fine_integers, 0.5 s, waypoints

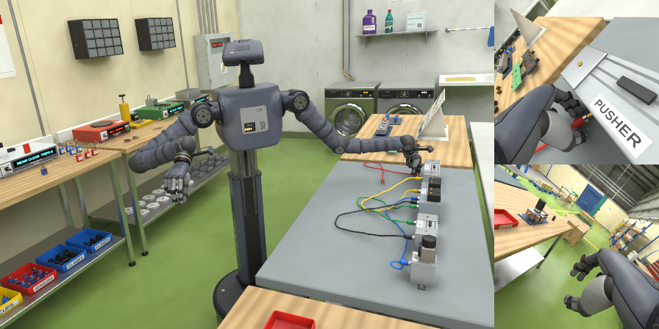R 489 -406 244, 32 -14 -94, 81 -47 35, 33, tips 15 23 125, 24 71 126, 6 71 125, -10 41 66, -21 39 60. L 217 802 15, 0 0 -100, 53 -85 0, 27, tips 15 -26 124, 23 -67 126, 6 -68 125, -10 -40 66, -22 -39 60. Base. Camera 1734 -536 778, -90 27 -33, 31 95 -8
48931,-40596,24363,24490,14289,3028,3252,1508,2301,12472,2406,7055,12559,614,7050,12519,-966,4053,6594,-2141,3941,5956,21716,80155,1478,-30156,-8717,28,2689,1451,-2571,12428,2336,-6737,12561,642,-6783,12531,-997,-4013,6587,-2158,-3911,5981,0,0,0

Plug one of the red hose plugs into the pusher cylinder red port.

48925,-40621,24328,24426,14280,3100,3195,1452,2261,12468,2404,7060,12557,615,7035,12513,-967,4054,6599,-2123,3942,5966,21705,80169,1346,-30162,-8718,34,1076,1526,-3356,12432,2349,-5705,12588,641,-5908,12538,-1007,-4016,6596,-2134,-3914,5994,2,0,-8
